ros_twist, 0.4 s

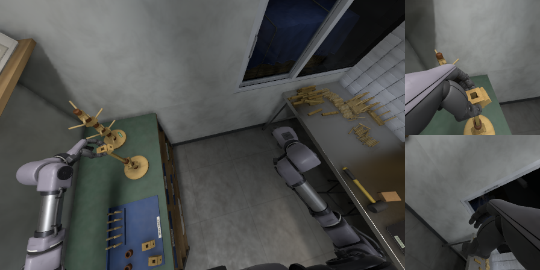R 418 -435 370, 19 -39 -90, 98 6 18, 43, tips 15 18 124, 23 76 125, 5 76 125, -11 40 66, -27 38 59. L 538 403 376, 11 -47 -88, -97 -23 0, 29, tips 15 -24 124, 22 -68 126, 5 -68 125, -12 -43 55, -28 -41 51. Base. Camera 221 -13 985, 43 -9 -90, -21 -98 0

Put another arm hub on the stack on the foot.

right_twist: {linear: {x: 0.000, y: 0.000, z: 0.000}, angular: {x: 0.00, y: 0.00, z: 0.00}}
right_gripper: {position: 0.043}
right_thumb: {thumb_x: 0.000, thumb_y: 0.000, thumb_z: 0.000}
right_index: {index_x: 0.000, index_y: 0.000, index_z: 0.000}
right_middle: {middle_x: 0.000, middle_y: 0.000, middle_z: 0.000}
right_ring: {ring_x: 0.000, ring_y: 0.000, ring_z: 0.000}
right_little: {little_x: 0.000, little_y: 0.000, little_z: 0.000}
left_twist: {linear: {x: 0.001, y: 0.001, z: -0.067}, angular: {x: 0.00, y: 0.00, z: 0.00}}
left_gripper: {position: 0.014}
left_thumb: {thumb_x: 0.000, thumb_y: 0.000, thumb_z: 0.000}
left_index: {index_x: 0.000, index_y: 0.000, index_z: 0.000}
left_middle: {middle_x: 0.000, middle_y: 0.000, middle_z: 0.000}
left_ring: {ring_x: 0.000, ring_y: 0.000, ring_z: 0.000}
left_little: {little_x: 0.000, little_y: 0.000, little_z: 0.000}
cmd_vel: {linear: {x: 0.000, y: 0.000}, angular: {z: 0.000}}
